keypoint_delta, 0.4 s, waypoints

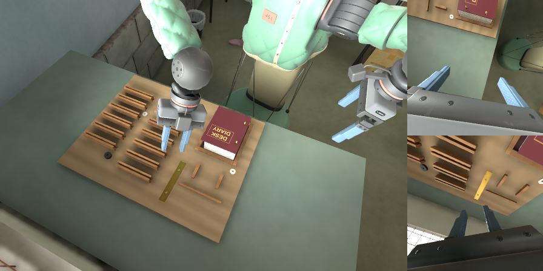R -66 525 295, -24 88 -41, 95 31 10, 37. L 356 456 339, -22 97 10, 41 0 91, 110. Base. Camera 1530, 2 85 53, 100 -2 0

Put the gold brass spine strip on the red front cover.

R480502443511525551515510529 L500500500500499500500499500 B500500500
